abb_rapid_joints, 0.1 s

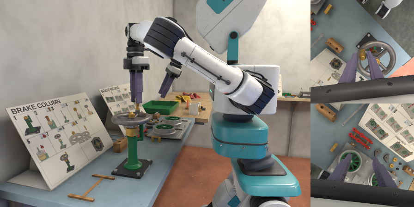R joints 127 68 -92 132 -81 96 44, 389 -271 1059, 42 -4 -91, 30 -94 18, 60. L joints 123 23 -96 87 -61 99 -73, 442 87 1083, 0 0 -100, -68 74 0, 27. Torso joints 303. Camera 226 902 1219, 17 -97 -18, -99 -17 -1
T_ROB_R: MoveAbsJ [127.3,68.3,-91.6,132.2,-81.0,96.1,43.9], vmax, fine, tool0;
T_ROB_R: g_MoveTo 60.4;
T_ROB_L: MoveAbsJ [122.7,23.1,-95.6,86.7,-60.6,99.1,-72.9], vmax, fine, tool0;
T_ROB_L: g_MoveTo 27.0;
Set_torso [303.2];

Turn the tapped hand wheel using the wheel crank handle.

T_ROB_R: MoveAbsJ [127.4,68.3,-91.5,132.1,-80.8,96.3,43.8], vmax, fine, tool0;
T_ROB_L: MoveAbsJ [124.4,22.3,-95.2,84.2,-59.2,101.0,-73.5], vmax, fine, tool0;
Set_torso [302.2];
